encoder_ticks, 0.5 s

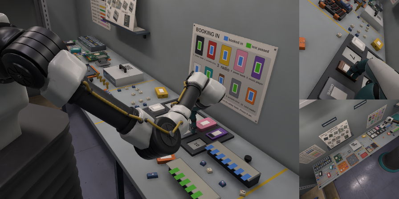R joints 20 43 81 71 -80 -55, 477 -428 57, 0 -1 -100, 65 76 -1, 78, tips 15 0 124, 24 93 126, 7 93 126, -10 40 64, -22 40 58. Torso joints 376. Base. Camera -349 -548 634, 83 28 -49, 33 -95 1
2273,2532,2968,2852,1134,1419,78,15,0,124,24,93,126,7,93,126,-10,40,64,-22,40,58,376,0,0,2048

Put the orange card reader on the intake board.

1973,2724,3295,2733,1412,2007,77,15,0,124,24,93,126,7,94,125,-10,40,66,-21,39,60,376,0,0,2048
